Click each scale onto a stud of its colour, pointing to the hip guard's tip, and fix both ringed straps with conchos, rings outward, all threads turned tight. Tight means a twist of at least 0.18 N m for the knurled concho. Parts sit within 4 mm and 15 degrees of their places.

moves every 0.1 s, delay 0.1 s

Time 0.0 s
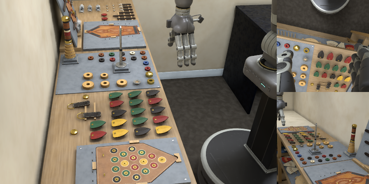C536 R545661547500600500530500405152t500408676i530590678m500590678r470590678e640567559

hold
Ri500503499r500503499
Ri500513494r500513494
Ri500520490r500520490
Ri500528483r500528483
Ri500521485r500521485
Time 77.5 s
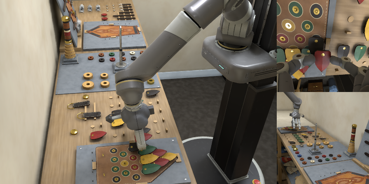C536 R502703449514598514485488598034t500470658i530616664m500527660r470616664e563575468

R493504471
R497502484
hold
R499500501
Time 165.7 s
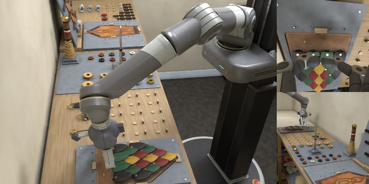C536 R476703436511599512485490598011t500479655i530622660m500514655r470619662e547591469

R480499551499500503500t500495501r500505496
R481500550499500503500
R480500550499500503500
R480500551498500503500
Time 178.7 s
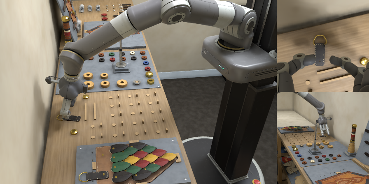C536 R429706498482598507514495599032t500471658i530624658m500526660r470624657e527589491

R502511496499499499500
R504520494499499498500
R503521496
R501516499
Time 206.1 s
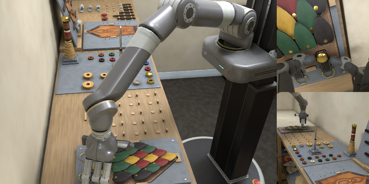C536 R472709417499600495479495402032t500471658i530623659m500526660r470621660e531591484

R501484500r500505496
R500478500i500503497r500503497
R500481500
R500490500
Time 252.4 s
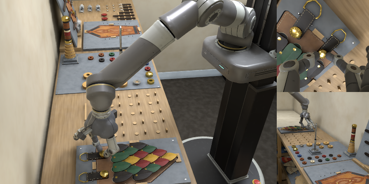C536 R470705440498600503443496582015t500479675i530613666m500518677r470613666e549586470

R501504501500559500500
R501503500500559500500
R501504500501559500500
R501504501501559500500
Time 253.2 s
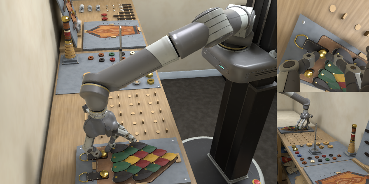C536 R470705440504600501592496539014t500479675i530613666m500517677r470613666e556598461

R501504500500537500500
R501504500500515499500
hold
hold
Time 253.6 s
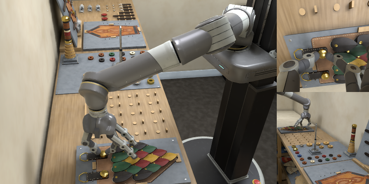C536 R470705440504600500600496496014t500479675i530613666m500517677r470613666e557601459

R501499500t500502499m500498499
R501495500500496500500t500501500m500499500
R501495500500476500500t500499500m500501500
R500496501500455500500i500501499m500503501r500501499e495489506
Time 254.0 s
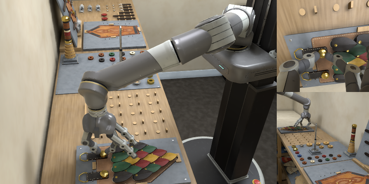C536 R470704440504600500600496503012t500480675i530613666m500516677r470613666e557598460

R499497501500445500500i500506495m500503501r500506496
R499499500500443500500i500509493m500503501r500509494
R500499499500442500500t500499501i500508494r500508494
R500500501500442500500i500506496r500504496
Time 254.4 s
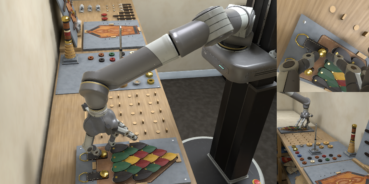C536 R470703440503600503565496576017t500479675i530620661m500519678r470621660e554592464

R500500501500442500500r500503497
R500500500500443500500i500501499r500504496
R500500500500442500500i500501499
R500500500500442500500
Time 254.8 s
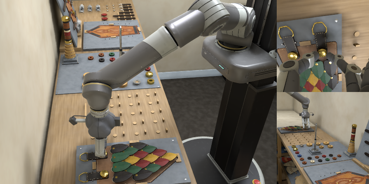C536 R470703440499600504482496598018t500478676i530622659m500519678r470621661e550586469

R500499500500443500500
R500499500500443500500
R500500501500442500500
R500500501500442500500
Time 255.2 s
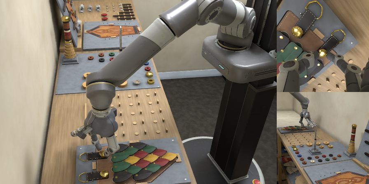C536 R470703440496600502412496548018t500478676i530623658m500519678r470621660e546579476

R500500501500443499500
R500500500500445499500
R500500500500446500500
R500499500500445500500e487497516
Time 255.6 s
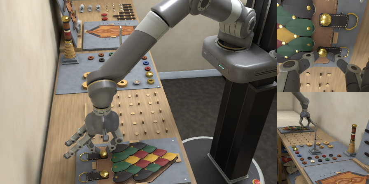C536 R470704440496600499407496464018t500478676i530623658m500519678r470621660e539576485

R500499500500445499500
R500501501500445499500
R499501501500446500500
R500500501500447500500
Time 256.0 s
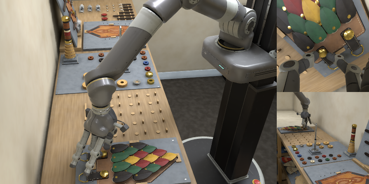C536 R470703440499600497466496406018t500478676i530623658m500519678r470621660e533576492

R500500500500447500500
R500500500500447499500
R500500500500448499500
R500500500499448500500
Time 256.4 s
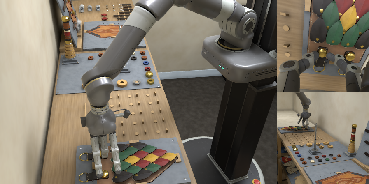C536 R470703440502600497545496411018t500478676i530623658m500519678r470621660e527579499

R500500500500447500500
R500500501500447500500
R500500500500449500500
R500500500500466500500
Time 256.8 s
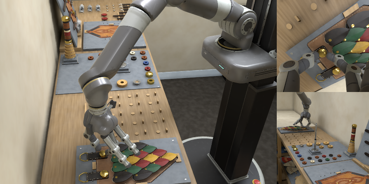C536 R470703440504600499595496470018t500478676i530623658m500519678r470621660e523582503

R500500500500487500500
hold
hold
R501506500t500502500m500499500r500504496
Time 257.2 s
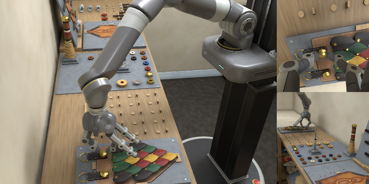C536 R470703440504600500600496491018t500478676i530623658m500519678r470621660e523582503

R501510500500503500500t500505498i500501499m500494498r500503497
R500508500500522500500t500501500m500499500r500504496
R501504500500542499500t500504499i500499500m500493498r500503498
R501504500500552499500i500498501r500501499
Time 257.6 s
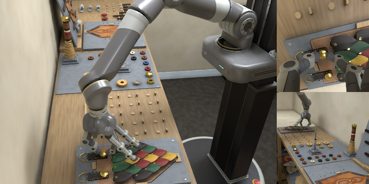C536 R470705440503600499595496469016t500480675i530622659m500519678r470620661e523582502

R501504500500554500500i500498501r500499500
R501504500500553500500r500497502e512493486
R501504500500554500500i500502498r500495504
R501504499500554499500r500495504
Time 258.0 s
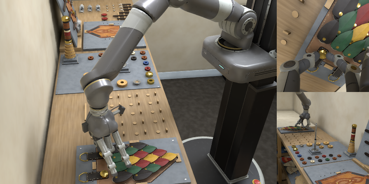C536 R470705440501600496544496410015t500480675i530615665m500518678r470619662e529579496

R500504500500554499500i500504497r500495504
R500504500500554500500
R500504500500555500500i500504497r500497502
R500504500500555500500
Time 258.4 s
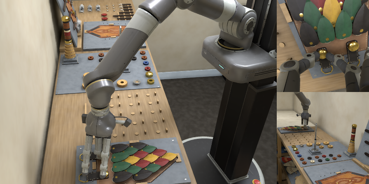C536 R470705440499600496464496407015t500480675i530617664m500518678r470614666e534577490

R500504500500556500500
R500504500500556500500
R500505500500556500500r500499500
R500505500500556500500
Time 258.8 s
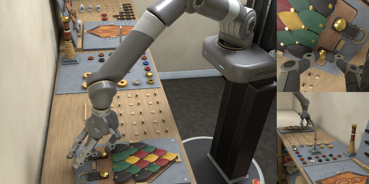C536 R470705440497600498407496465015t500480675i530617663m500518678r470612667e540578482

R501504500501557500500
R501504500501558500500i500499500
R500505501500559500500
R501505501500559500500r500500501
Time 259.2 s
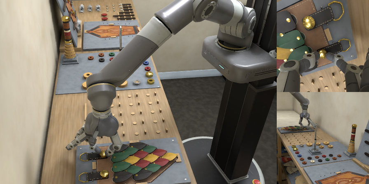C536 R470705440497600502413496548015t500480675i530616664m500518678r470611667e546582474

R501505501501559500500i500495503
R501505501501559500500e513519481
R501505501500559500500
R501505500500559500500
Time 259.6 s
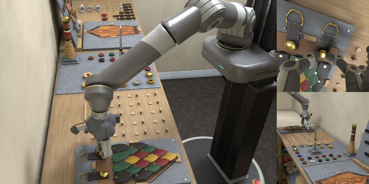C536 R470705440499600504483496598015t500480675i530612666m500518678r470611668e551589467

R501505500501559499500
R501505500501559499500
R502505500500559500500
R502505500500559500500
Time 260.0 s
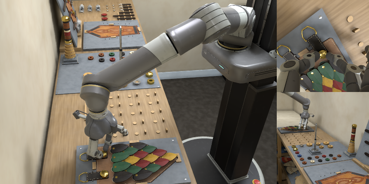C536 R470705440503600503566496575015t500480675i530611667m500518678r470611668e554595462

R502505500500558499500
R501505500500555499500
R502505499500537499500
R502505499500515500500
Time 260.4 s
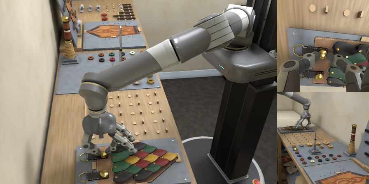C536 R470705440504600500600496503014t500480675i530611667m500518677r470611668e557601459

hold
hold
R501500499t500503499i500499501m500495498
R501495499500496499500t500501499m500498499
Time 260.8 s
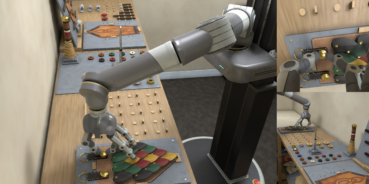C536 R470705440503600500600497497014t500480675i530611667m500517677r470611668e558600459

R500495500500477499500t500499500i500501500m500501500
R500497500500456500500i500500499m500503501
R499498500500445500500i500507495m500504501r500507495
R500499500500442500500t500498501i500510493m500503501r500510492
